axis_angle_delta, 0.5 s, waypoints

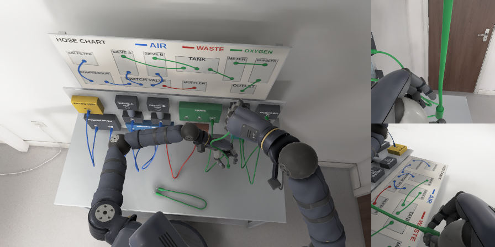R 479 -32 802, 82 29 -49, -34 94 -1, 0, tips 15 37 123, 16 58 126, 7 45 63, -10 42 56, -22 41 51. L 487 -66 330, -37 -54 -75, -70 70 -16, 21, tips 15 -22 124, 16 -72 126, 6 -43 74, -10 -40 66, -22 -39 59. Base. Camera 116 -62 1442, 37 20 -91, 46 -89 -1

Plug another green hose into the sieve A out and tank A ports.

right position: 0.0 0.0 0.0; gripper: 0.1; thumb: 0.3 2.8 -1.4; index: 0.6 -3.0 -1.5; middle: 0.0 0.0 0.0; ring: 0.0 0.0 0.0; little: 0.1 0.0 0.0
left position: -0.4 -0.3 -0.2; rotation: -0.52 -0.68 0.51 0.2; gripper: 1.6; thumb: 0.0 -0.4 0.0; index: 0.0 0.5 0.0; middle: 0.0 -0.1 -0.1; ring: 0.0 0.0 0.0; little: 0.1 0.0 0.0
base: 0.0 0.0 0.1
